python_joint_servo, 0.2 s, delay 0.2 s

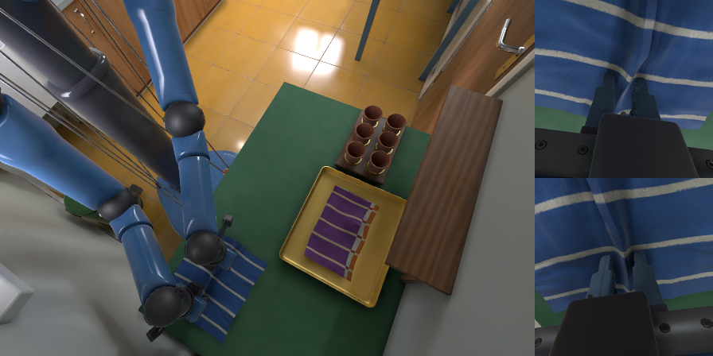R joints 22 9 99 0 -108 -110, 455 -367 13, 0 0 -100, 100 -4 0, 22. L joints -49 42 46 0 -88 -42, 461 -231 13, 0 0 -100, -100 3 0, 21. Torso joints 641. Base. Camera 656 -197 796, -25 30 -92, 87 48 -8
right.servo_j([0.383, 0.154, 1.732, -0.003, -1.886, -1.920])
right.gripper.move(0.022)
left.servo_j([-0.863, 0.735, 0.811, 0.003, -1.542, -0.736])
left.gripper.move(0.021)
torso.move(0.641)
base.move(0.000, 0.000, 0.000)

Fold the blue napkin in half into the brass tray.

right.servo_j([0.385, 0.155, 1.721, 0.001, -1.878, -1.924])
right.gripper.move(0.019)
left.servo_j([-0.863, 0.747, 0.780, 0.000, -1.528, -0.736])
left.gripper.move(0.017)
